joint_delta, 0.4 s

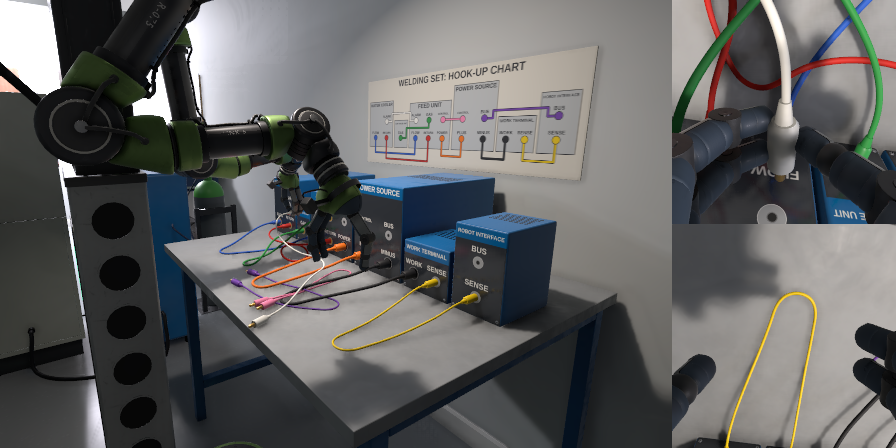R joints 4 -43 138 -36 -77 -107, 229 -290 1002, 6 2 -100, -30 95 0, 84, tips 0 -51 145, 12 50 147, -12 50 147. L joints 10 -1 100 -39 -89 -94, 472 354 956, 13 0 -99, -9 100 -1, 11, tips 0 14 144, 12 -15 146, -12 -14 146. Torso joints 794. Base. Camera -178 -875 1230, 55 81 -22, 83 -56 0

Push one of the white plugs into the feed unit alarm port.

R500499500500501500499t500500500i500500500m500500500 L499559405504566490489t500475487i500520491m500520491 B500500500
